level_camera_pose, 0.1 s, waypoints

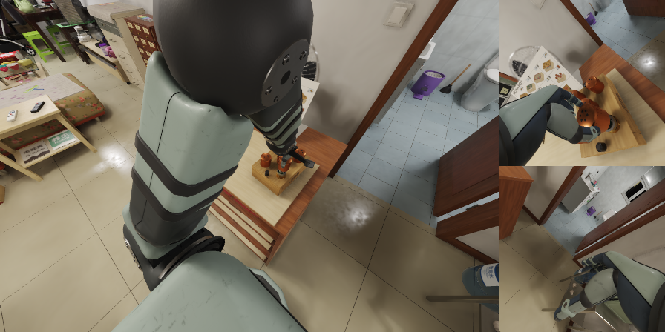R 535 330 -174, 1 100 0, 71 -1 70, 81, tips 13 -10 103, 18 89 104, 3 90 105, -11 90 102. L 125 443 374, 0 100 1, -43 1 -90, 26, tips 13 -12 104, 12 -64 105, 5 -37 56, -8 -35 50. Base. Head 43 52. Camera 617, 0 79 62, 100 0 0
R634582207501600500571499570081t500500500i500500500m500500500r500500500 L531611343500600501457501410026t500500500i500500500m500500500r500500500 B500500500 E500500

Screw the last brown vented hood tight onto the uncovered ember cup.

R634583206501600500571499570081 L531615344500600500455500411012t500494499i500506499 E498501
